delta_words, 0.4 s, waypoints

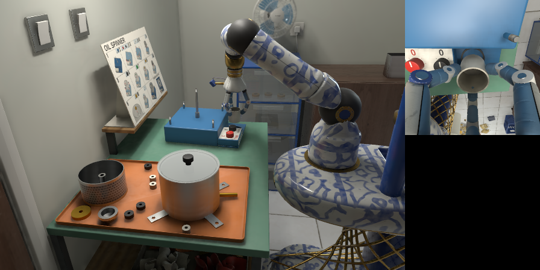R 115 495 1223, 1 100 0, 70 -1 71, 44, tips 0 -29 146, 27 16 146, -26 15 146. Base. Camera 594, -2 44 90, 100 4 0

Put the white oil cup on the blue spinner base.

R right 1 down 23 near 1 close 15t500511497i486492495m512492496 B500500500
